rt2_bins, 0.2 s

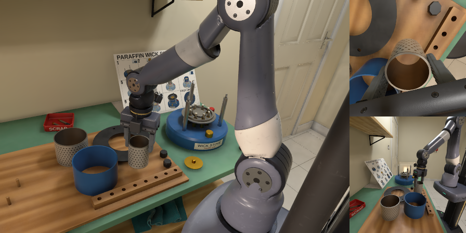R 426 53 135, 1 0 -100, -90 -43 -1, 67. Base. Camera -44 524 650, 51 -69 -51, -77 -64 10

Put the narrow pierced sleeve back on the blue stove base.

0 127 122 162 128 128 131 113 128 128 128
